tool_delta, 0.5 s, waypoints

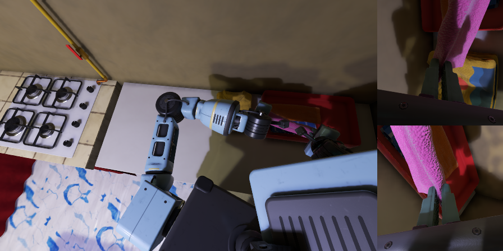R 420 692 214, 32 74 59, 35 -67 65, 7. L 230 694 317, 32 75 58, -36 67 -66, 6. Base. Camera 898, -10 93 35, 99 11 0

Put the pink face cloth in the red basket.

R454604659491526474498 L556443611511475475499 B500500500
